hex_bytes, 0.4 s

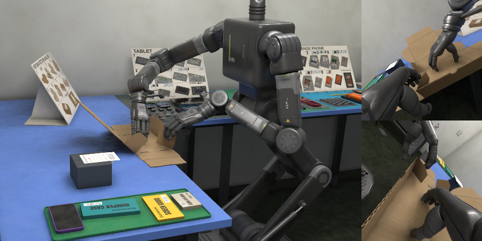R -137 606 1835, -14 99 -6, 32 -1 -95, 77, tips 14 -1 124, 19 91 125, 4 91 125, -12 93 122, -27 93 108. L 1 574 1763, -36 93 7, 87 31 38, 60, tips 15 -9 124, 21 -85 125, 4 -84 125, -12 -84 122, -27 -86 109. Base. Camera 623, 1 28 96, 100 -4 0

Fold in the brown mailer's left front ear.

8037FA7FE8008008005A58008297FE7F97EC7FF8008008008008008008008008008CD8C38378008008005FF800800800800800800800800800800800800800800800800800800
